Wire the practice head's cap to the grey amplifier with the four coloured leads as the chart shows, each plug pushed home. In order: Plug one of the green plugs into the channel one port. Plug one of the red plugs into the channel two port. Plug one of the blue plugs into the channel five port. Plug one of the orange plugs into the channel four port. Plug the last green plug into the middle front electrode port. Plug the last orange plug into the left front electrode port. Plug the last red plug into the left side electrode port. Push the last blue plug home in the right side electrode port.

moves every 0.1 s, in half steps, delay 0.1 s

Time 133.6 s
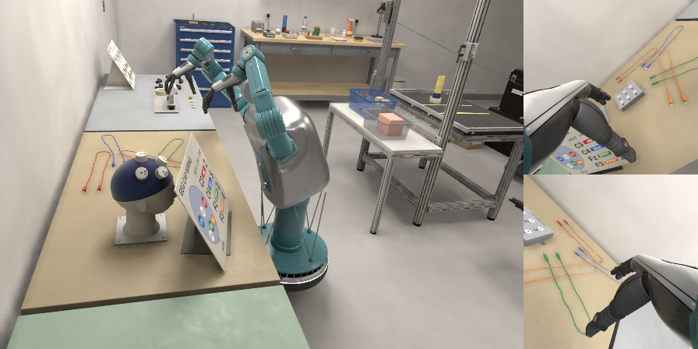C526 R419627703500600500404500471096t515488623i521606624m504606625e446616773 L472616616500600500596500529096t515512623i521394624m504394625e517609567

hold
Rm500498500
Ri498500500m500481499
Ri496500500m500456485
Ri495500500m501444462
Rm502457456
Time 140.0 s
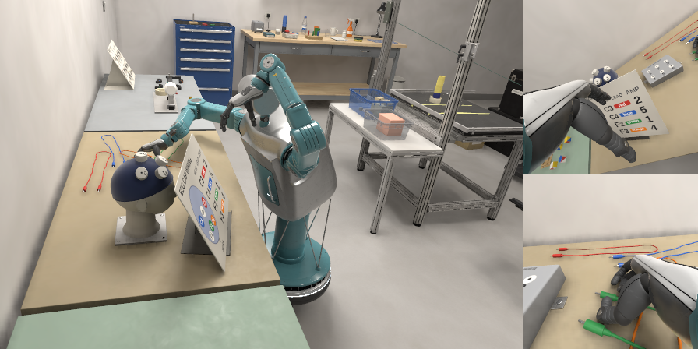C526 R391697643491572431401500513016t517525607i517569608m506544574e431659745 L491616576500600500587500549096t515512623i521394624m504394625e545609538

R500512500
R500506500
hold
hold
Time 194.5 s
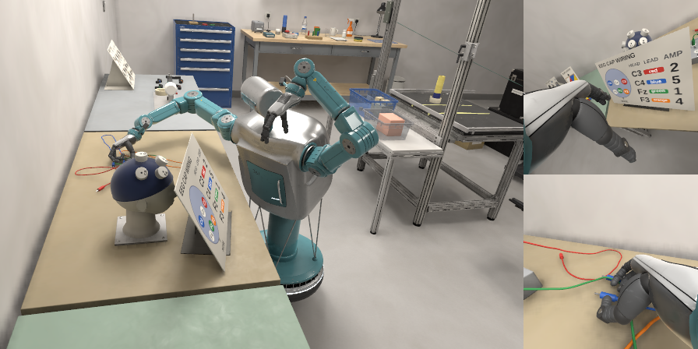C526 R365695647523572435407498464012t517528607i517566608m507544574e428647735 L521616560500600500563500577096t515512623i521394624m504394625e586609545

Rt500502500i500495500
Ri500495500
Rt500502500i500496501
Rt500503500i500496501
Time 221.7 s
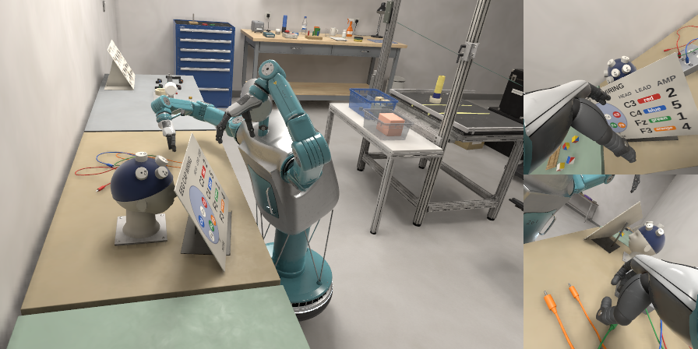C526 R422677647523596484518479404017t517525606i517569608m506543574e443657732 L488616549500600500588500548096t515512623i521394624m504394625e542609510

B509534441
B508528450
B506520464
B503510481
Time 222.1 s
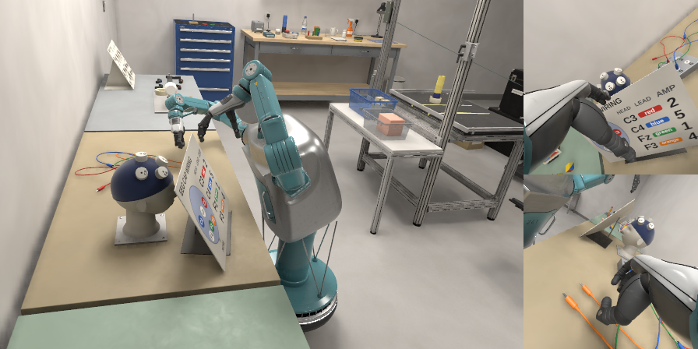C526 R429677657519596480499479402017t517525606i517569608m506543574e467657737 L475616548500600500595500530096t515512623i521394624m504394625e519609499

hold
hold
hold
hold
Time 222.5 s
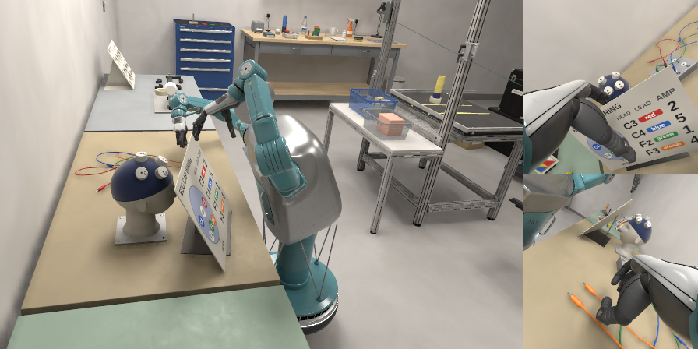C526 R430677658519596479497479402017t517525606i517569608m506543574e468657737 L473615548500600500596500528096t515512623i521394624m504394625e518609499

hold
R502502502501502494500
R503504505503504485500
R506506507504506479500
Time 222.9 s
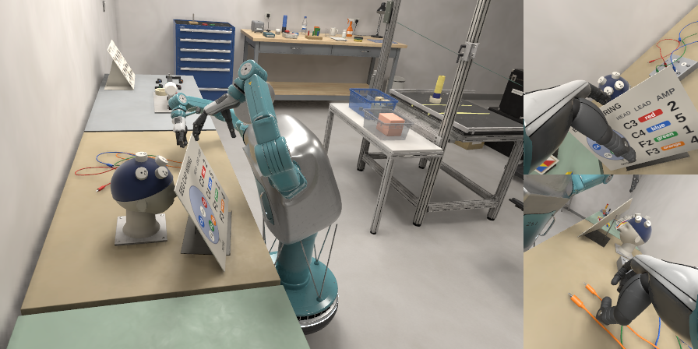C526 R430677659524595480495480402017t517525606i517569608m506543574e468658737 L473616548500600500596500528096t515512623i521394624m504394625e518609499

R506506509503506475500
R506508509505506474500
R506508509507506474500
R508508509505508474500
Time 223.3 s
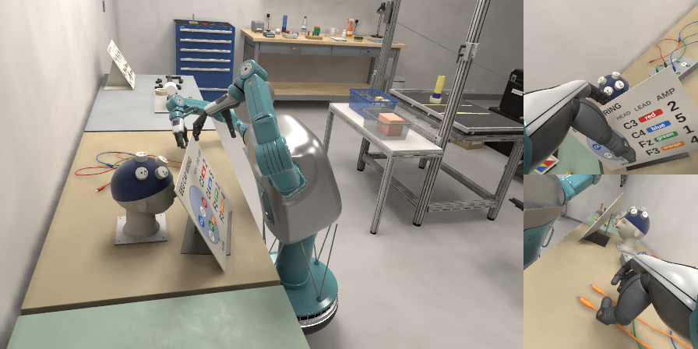C526 R432678660538590481488484402017t517525606i517569608m506543574e467659736 L473616548500600500596500528096t515512623i521394624m504394625e518609499

R508508509505508474500
R508510509507506476500
R506512509505504476500
R506516509505504476500
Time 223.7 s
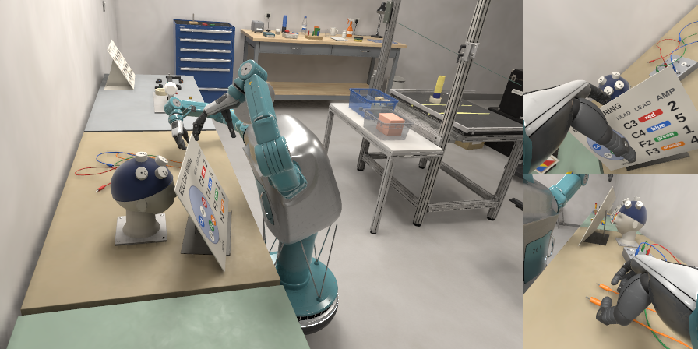C526 R434680662553583482481492402017t517525606i517569608m506543574e466660736 L473616548500600500596500528096t515512623i521394624m504394625e518609499

R506520507506506478500
R506524507506504480500
R506526507505504483500
R503522504
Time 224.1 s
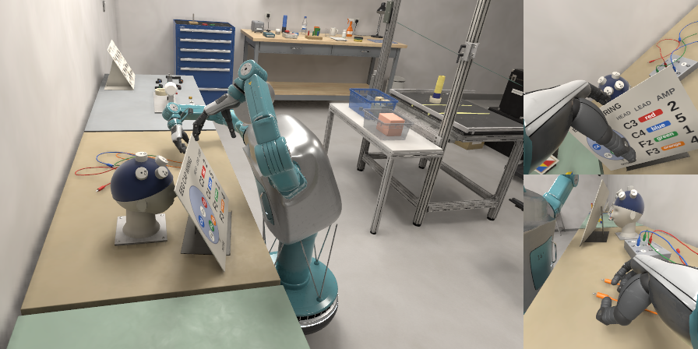C526 R436685664567573483476499403017t517525606i517569608m506543574e466661736 L473616548500600500596500528096t515512623i521394624m504394625e518609499

R500518502502500498500
R500510500
hold
hold
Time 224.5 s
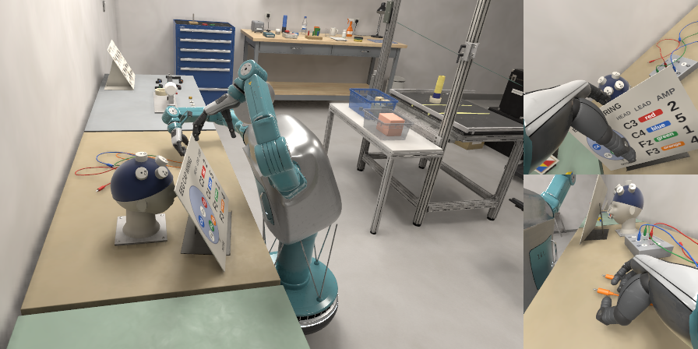C526 R436687664567572484476500403017t517525606i517569608m506543574e466662736 L473616548500600500596500528096t515512623i521394624m504394625e518609499

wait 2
R512504479
R523512461
R522530459
R516544470
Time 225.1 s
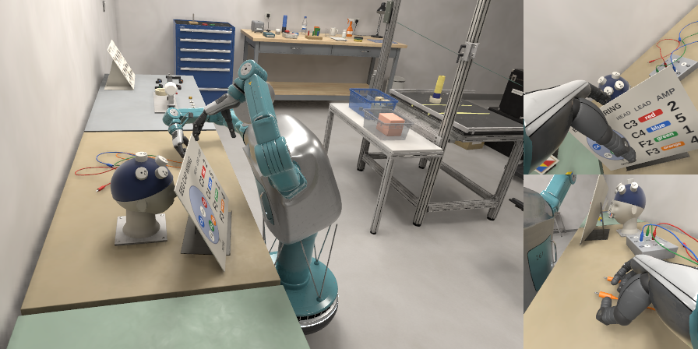C526 R439688660567572484476500403017t517525606i517569608m506543574e465662735 L473616548500600500596500528096t515512623i521394624m504394625e518609499

R509542484
R503532493
R500520498
R500512500
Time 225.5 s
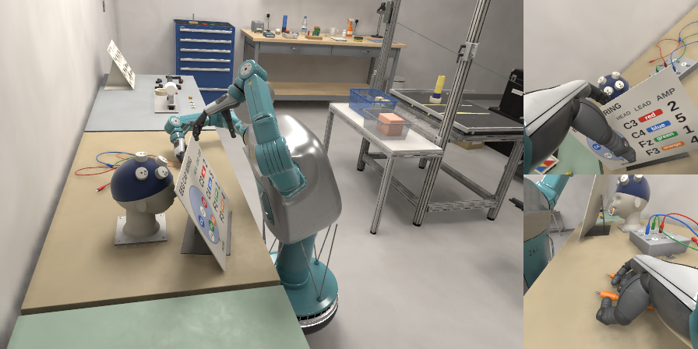C526 R441697656567572484476500403017t517525606i517569607m506543574e465665735 L473616548500600500596500528096t515512623i521394624m504394625e518609499

R500506500
hold
hold
hold
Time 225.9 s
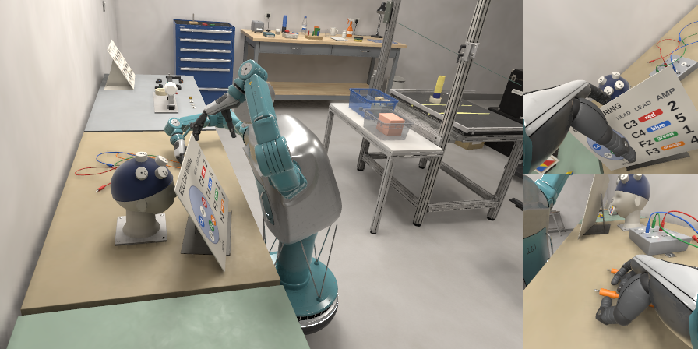C526 R441698656567572484476500403017t517525606i517569607m506543574e465665735 L473616548500600500596500528096t515512623i521394624m504394625e518609499

hold
Rt500504500i500496500
hold
Rt500504500i500496500
Ri500496501
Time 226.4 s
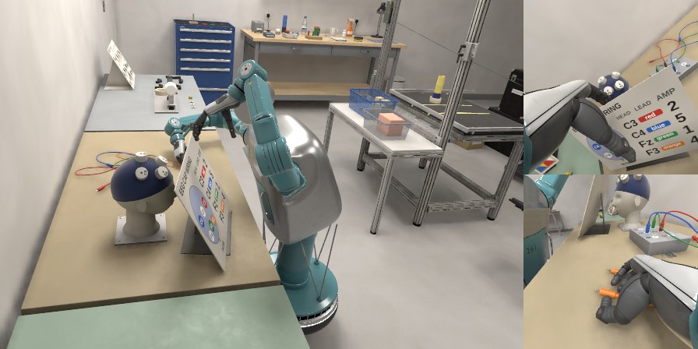C526 R441698656567572483476500403012t518527606i518566607m506543574e465665735 L473616548500600500596500528096t515512623i521394624m504394625e518609499

Rt499502500i500496501
Rt499502500i500496501
Rt500503500i501495500
Rt500503500i501495500
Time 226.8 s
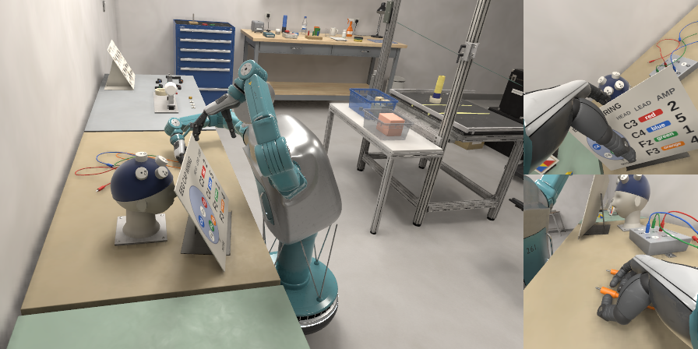C526 R441698656567572483476500403009t518529606i518563608m506543574e465665735 L473616548500600500596500528096t515512623i521394624m504394625e518609499

Rt500503500i501495500
Rt499503500i500495500
Rt499500500i500495500
Rt500502499i500498499
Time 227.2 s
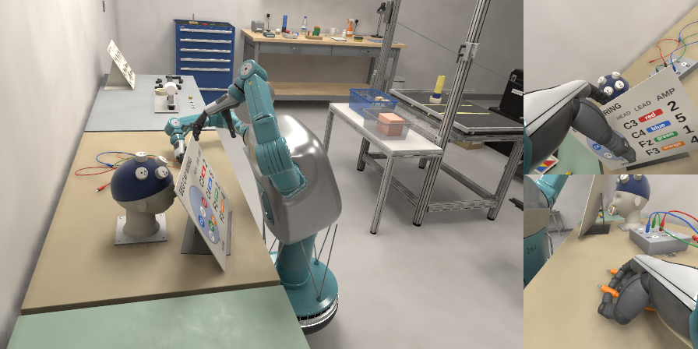C526 R441698656567572483476500403003t518532606i519557608m506543574e465665735 L473616548500600500596500528096t515512623i521394624m504394625e518609499

Rt500506497i501496497m500500497
Rt500509495i501493495
Rt500508496m500500497
R500500500t500509496i502491495m500500497
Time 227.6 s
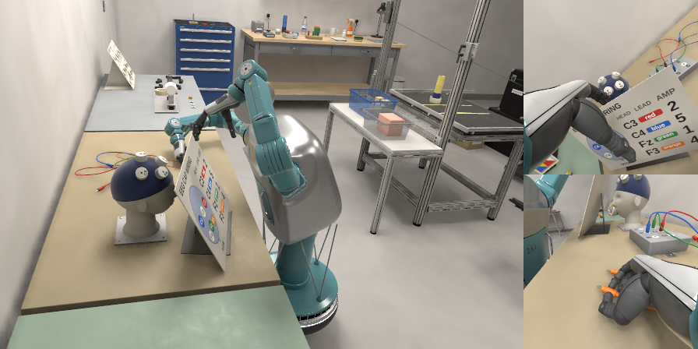C526 R441698656567572483476500403002t518533606i519557607m506544572e465665735 L473616548500600500596500528096t515512623i521394624m504394625e518609499

R500496500i502491496m500500497
R500490500m500500497
R500480500t501506498i501492496m500500497
R500472500t501503499i500495497m500500497
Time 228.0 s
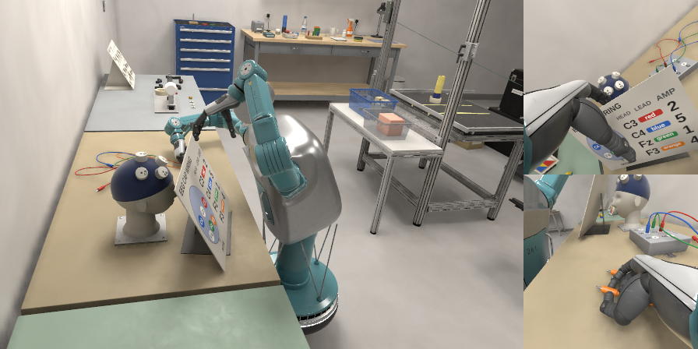C526 R441696656567572484476500403001t517535605i519556608m506544568e465664735 L473616548500600500596500528096t515512623i521394624m504394625e518609499

R500468500t501502499i500496497m500500497
R500464500m500500497
R500466500m500500497
R500474500500498498500m500501498
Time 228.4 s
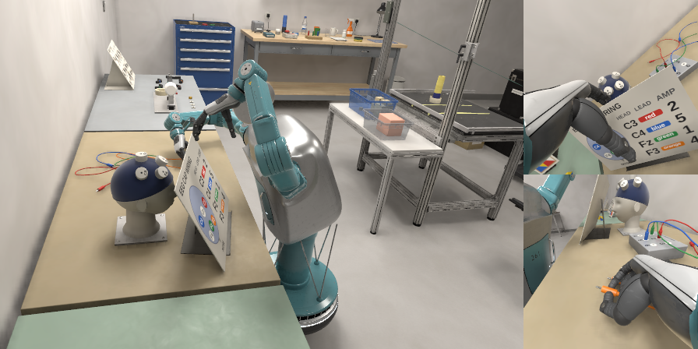C526 R441689656567572484476500403001t518534606i518557608m506544565e465663735 L473616548500600500596500528096t515512623i521394624m504394625e518609499

R500486500
hold
R500498500
hold
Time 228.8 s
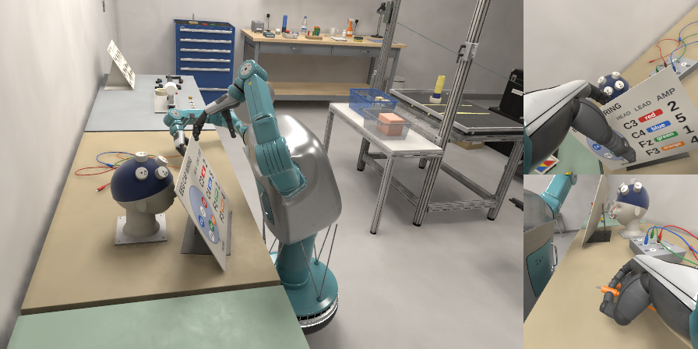C526 R441687656568572484477500403001t518534606i518557608m506545563e464663735 L473616548500600500596500528096t515512623i521394624m504394625e518609499

hold
hold
R500494500
R498486500
R497480505493500506500
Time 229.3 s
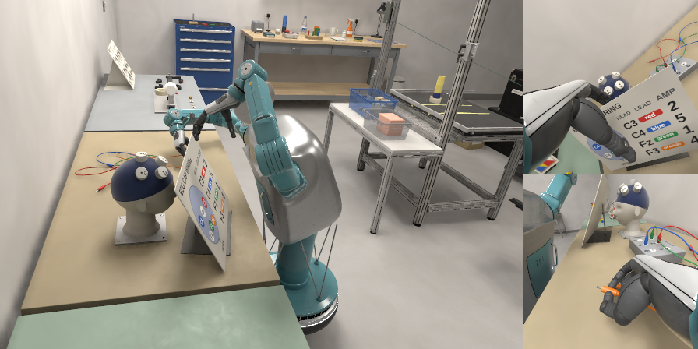C526 R441685656568572484477500403001t518534606i518557608m506545563e464663734 L473616548500600500596500528096t515512623i521394624m504394625e518609499

R497478507487498515500
R498478509482496522500
R496480509480496524500
R495482507478496525500
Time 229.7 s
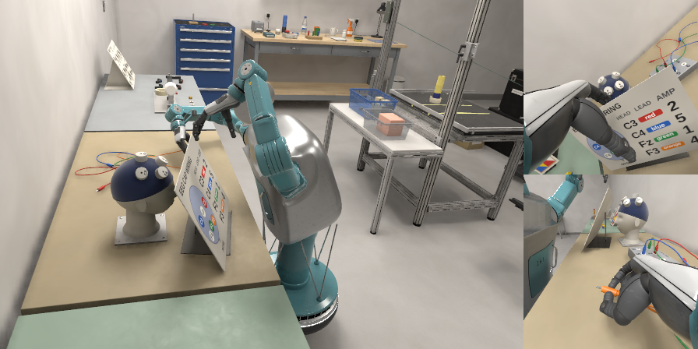C526 R440681657559577478480487403001t518534606i518557608m506545563e468660737 L473616548500600500596500528096t515512623i521394624m504394625e518609499

R495484505479496527500
R495486505481496526500
R495486505483494528500
R495488503483494528500
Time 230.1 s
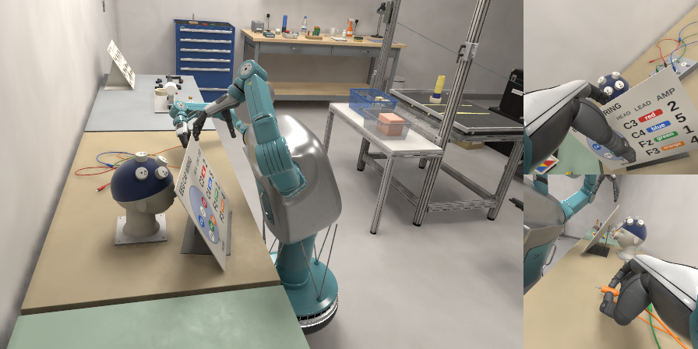C526 R438678658544584467487470406001t518534606i518557608m506545563e473656740 L473616548500600500596500528096t515512623i521394624m504394625e518609499

R496488501483494528500
R496488499484494530500
R495490497484494530500
R495490495486492529500
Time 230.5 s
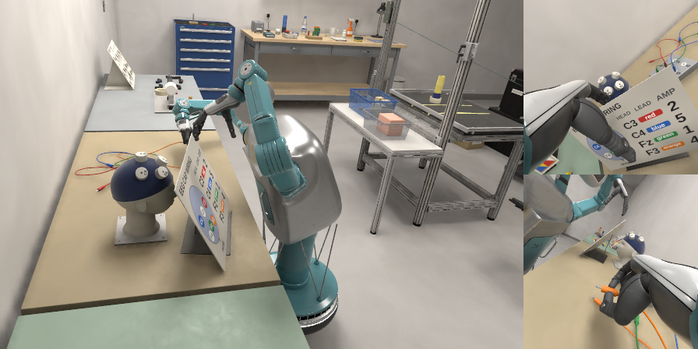C526 R436675658526587459500457410001t518534606i518557608m506545563e477653741 L473616548500600500596500528096t515512623i521394624m504394625e518609499

R494490493486492529500
R494490491486492531500
R496490491488492531500
R495490487490492531500
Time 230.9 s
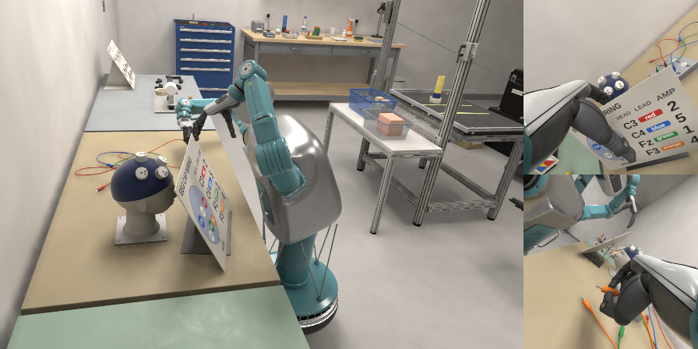C526 R434673656509587451516450415001t518534606i518557608m506545563e479652742 L473616548500600500596500528096t515512623i521394624m504394625e518609499

R494490483490490531500
R496490480490490531500
R496490478490490531500
R495492475492488530500
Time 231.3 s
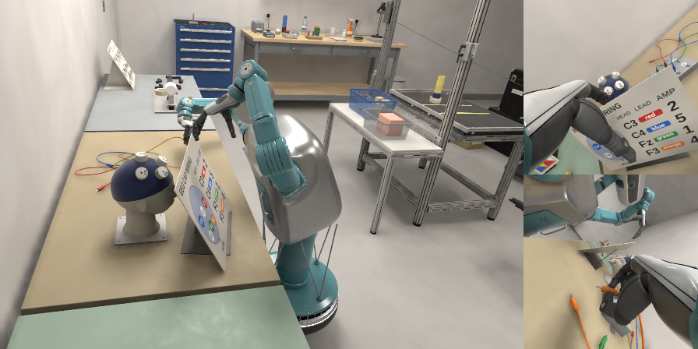C526 R433671652493583445533450420001t518534606i518557608m506545563e478652741 L473616548500600500596500528096t515512623i521394624m504394625e518609499

R494492473494486530500
R494492469494486532500t501501500i501495497
R495492466494486532500
R496494462496484529500e464516483
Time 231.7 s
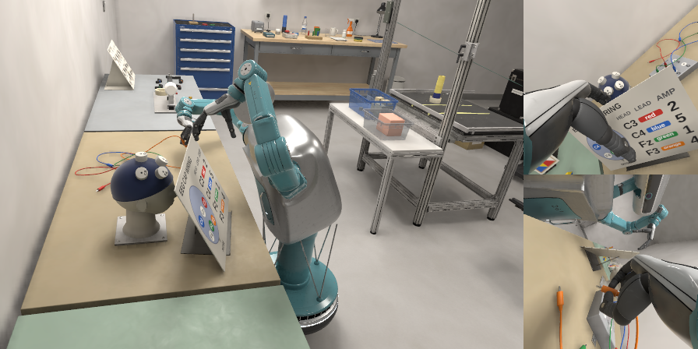C526 R431669645480577440552456427002t518534606i518557608m506545563e473656739 L473616548500600500596500528096t515512623i521394624m504394625e518609499

R496494458497482527500
R495494456497482527500
R495496454497480527500
R494494448499478525500
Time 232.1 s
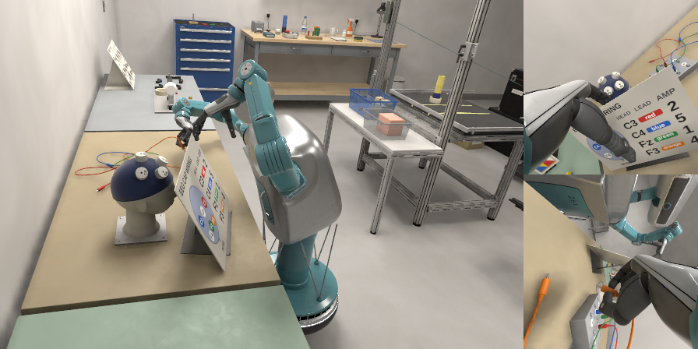C526 R429668636473571435570468436002t519534606i519557608m506545563e462661734 L473616548500600500596500528096t515512623i521394624m504394625e518609499

R495494444501478524500
R495496444500478522500e440512447
R494498442500476520500e441508442
R496498438500474520500e442508434
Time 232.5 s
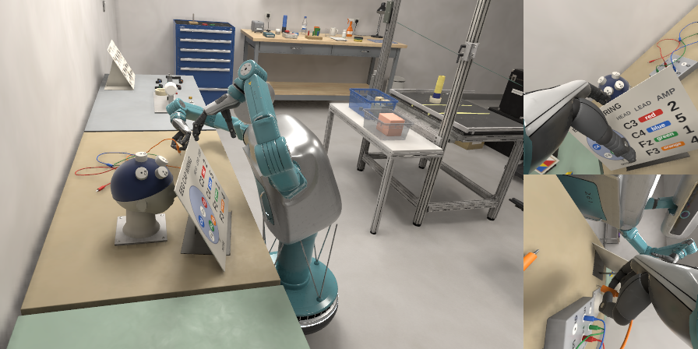C526 R428666625472567431582480447002t519534606i519557608m506545563e452664726 L473616548500600500596500528096t515512623i521394624m504394625e518609499

R495498436502472518500e445506429
R495498436501472516500
R493500434501472514500
R490504433502472512500
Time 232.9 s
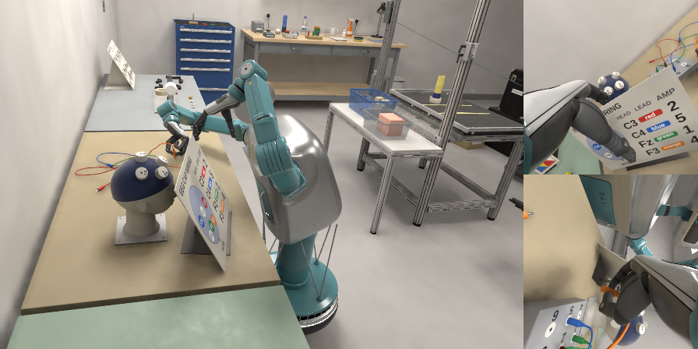C526 R427666610479564426595493468002t519534606i519557608m506545563e437665706 L473616548500600500596500528096t515512623i521394624m504394625e518609499

R486506431502472512500
R482508430502472510500
R478512433502472508500
R469518439501476506500t499505498i501495498e483488414
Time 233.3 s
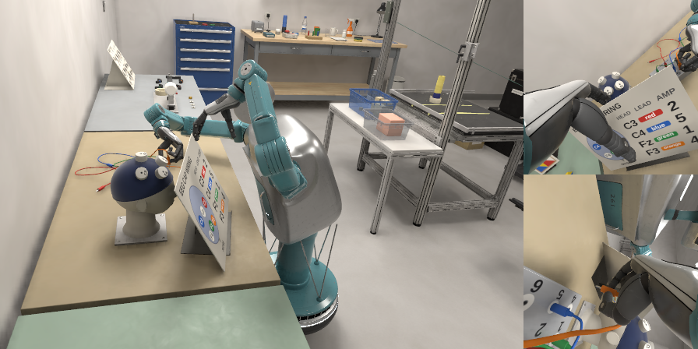C526 R424668595492564424599501490002t519534606i519557608m506545563e430665685 L473616548500600500596500528096t515512623i521394624m504394625e518609499

R463524450501480504500t499506497i501494497e489488425
R463526471t500507497i501493497
R469524488500498502500t501508496i502492496
R482514500t501506497
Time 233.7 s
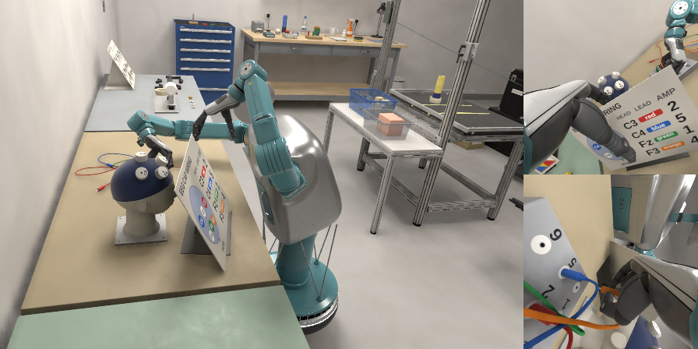C526 R418672586500564423600503502001t517534606i519556608m506545563e428663674 L473616548500600500596500528096t515512623i521394624m504394625e518609499

Rt501504499i501495498m500500499
R500500500
hold
hold
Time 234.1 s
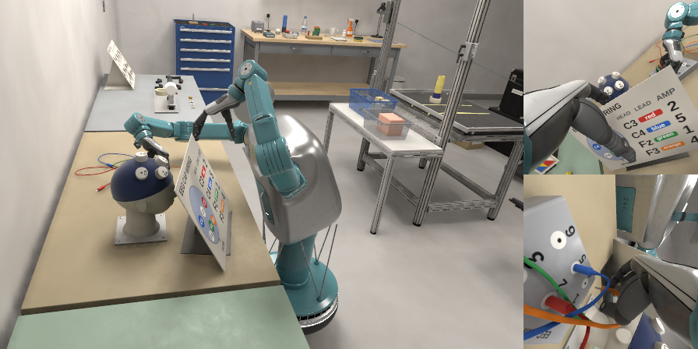C526 R415674586499564423600503502001t518534606i519556608m506545562e428664673 L473616548500600500596500528096t515512623i521394624m504394625e518609499

R500510500501500494500
R500520500504500489500
R500524498502500491500
R500522498501500496500
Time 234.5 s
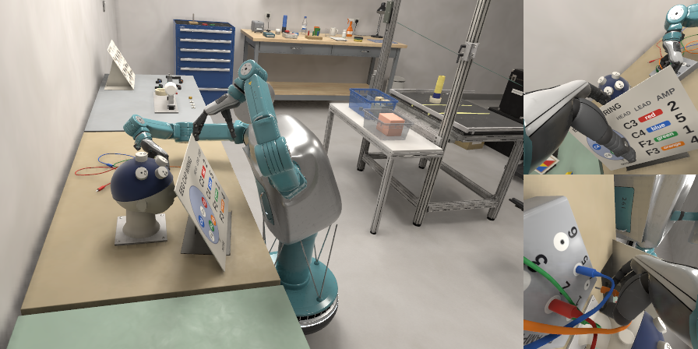C526 R415676586502565424600499501001t518534607i519556608m506545562e428665673 L473616548500600500596500528096t515512623i521394624m504394625e518609499

R500518500
R500514500
R500508500
hold
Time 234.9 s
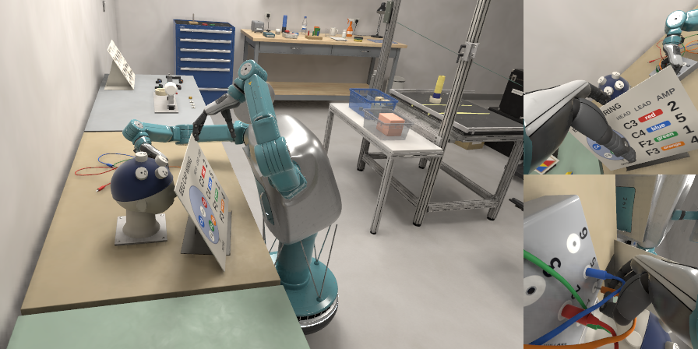C526 R415680586503565424600497502001t518534607i519556608m506545562e429667672 L473616548500600500596500528096t515512623i521394624m504394625e518609499

R500502500
hold
hold
R500504502496500501500t501507497i501492496m500500501
R498508502494500499500t501510495i502490494
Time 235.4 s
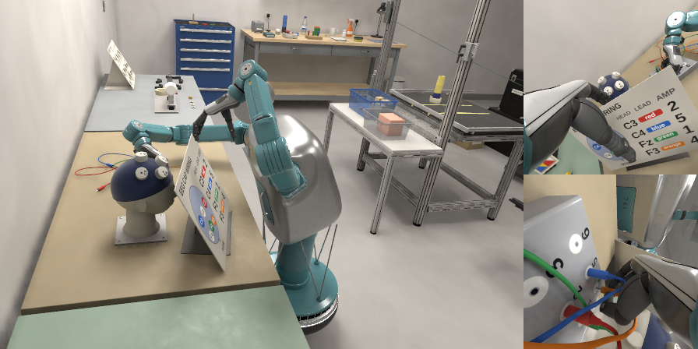C526 R415680586503565424600498502001t517534606i519556608m506545562e429668673 L473616548500600500596500528096t515512623i521394624m504394625e518609499

R498508502494500499500t501512494i502488493
R498510500t502514493i503486492
Rt502515492i501485490
R496510501500500498500t503517491i501483489
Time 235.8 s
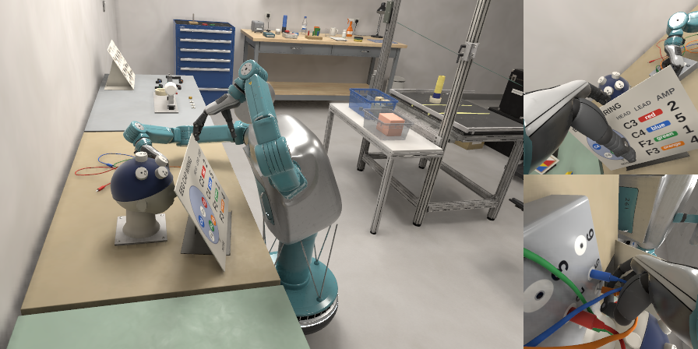C526 R415681586503563422600497502001t516535606i519556609m506545563e429669674 L473616548500600500596500528096t515512623i521394624m504394625e518609499

hold
R498506498
Ri503483488
hold
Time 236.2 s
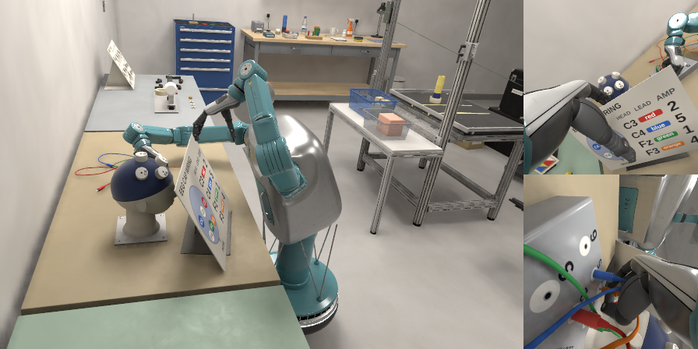C526 R415682586504563422600496502001t516535606i519556609m506545563e429670673 L473616548500600500596500528096t515512623i521394624m504394625e518609499

hold
R500504498504500501500
R500508498506500501500
R498512500
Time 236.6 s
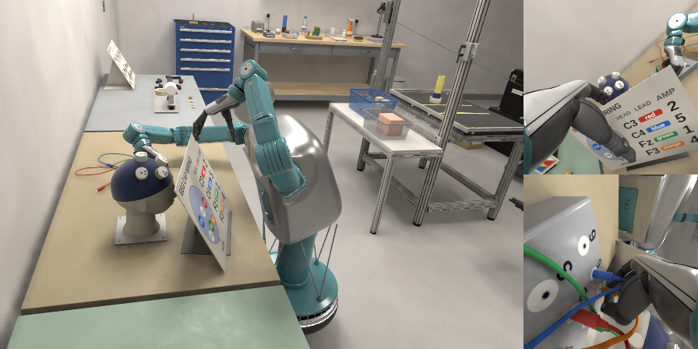C526 R415682586504564424600497502001t516535606i519556609m506545563e429669673 L473615548500600500596500528096t515512623i521394624m504394625e518609499

R496514501
R496518501
R496520501500500498500
R496520501
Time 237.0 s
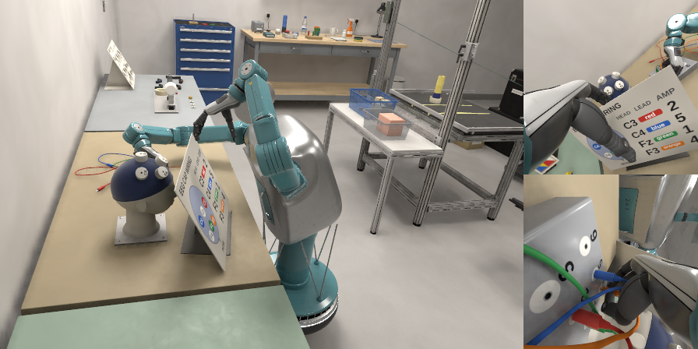C526 R415683586504564423600496502000t515535606i519556609m506545563e429670673 L474615548500600500596500528096t515512623i521394624m504394625e518609499

R496522501
R494522501e501504506
R495516503e501502506
R495518505498500498500e501506506
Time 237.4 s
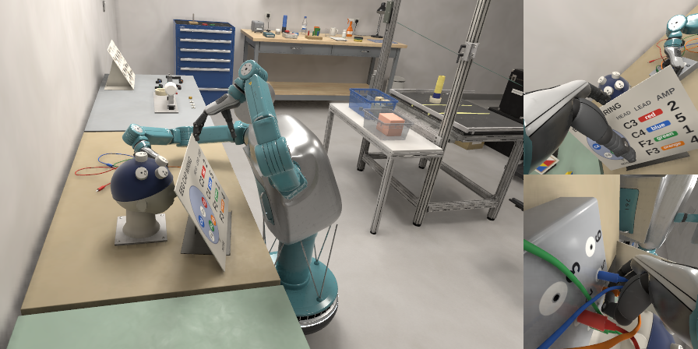C526 R415684586505564423600496503000t515535606i519556609m506545563e429670673 L474616548500600500596500528096t515512623i521394624m504394625e518609499

Re503510505
R496514503502502500500
R498508498504502501500
hold
